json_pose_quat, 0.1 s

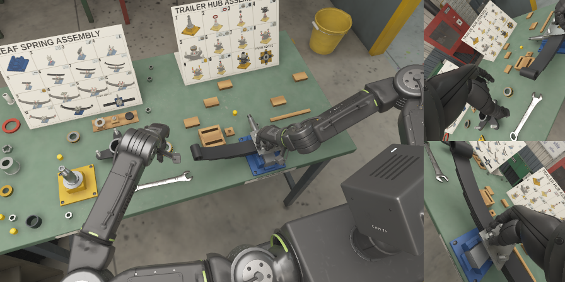R 425 -1 112, 0 1 -100, 90 43 0, 1, tips 4 27 106, 22 46 106, 6 37 62, -8 35 55, -18 34 49. L 452 310 233, 0 0 -100, -90 43 0, 45, tips 13 0 104, 13 -79 106, 6 -37 62, -8 -34 55, -18 -33 50. Base. Camera 41 323 988, 45 -17 -88, -30 -95 3
{"right": {"position": [0.425, -0.001, 0.112], "rotation": [0.003, -0.535, -0.845, -0.003], "gripper": 0.001, "thumb": [0.004, 0.027, 0.106], "index": [0.022, 0.046, 0.106], "middle": [0.006, 0.037, 0.062], "ring": [-0.008, 0.035, 0.055], "little": [-0.018, 0.034, 0.049]}, "left": {"position": [0.452, 0.310, 0.233], "rotation": [0.003, 0.535, -0.845, 0.001], "gripper": 0.045, "thumb": [0.013, 0.000, 0.104], "index": [0.013, -0.079, 0.106], "middle": [0.006, -0.037, 0.062], "ring": [-0.008, -0.034, 0.055], "little": [-0.018, -0.033, 0.050]}, "base": [0.000, 0.000, 0.000]}

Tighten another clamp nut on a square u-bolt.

{"right": {"position": [0.426, -0.001, 0.112], "gripper": 0.000, "thumb": [0.011, 0.033, 0.104], "index": [0.018, 0.042, 0.104], "middle": [0.006, 0.037, 0.061], "little": [-0.018, 0.034, 0.050]}, "left": {"middle": [0.006, -0.036, 0.061], "ring": [-0.008, -0.034, 0.054]}}
